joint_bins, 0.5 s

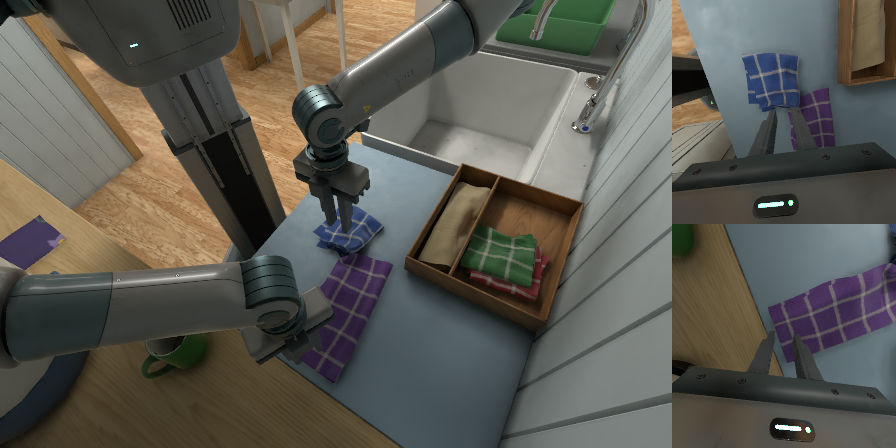R joints 77 21 -110 89 -103 65 -104, 590 -83 47, 0 1 -100, 6 100 0, 32. L joints 80 30 -111 125 66 -74 33, 431 105 111, 1 0 -100, 92 39 1, 27. Torso joints 881. Base. Camera 802 -78 669, -54 25 -81, 55 83 -11

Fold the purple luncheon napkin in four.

130 125 124 122 132 124 59 65 128 128 128 128 128 128 128 53 128 128 128 128
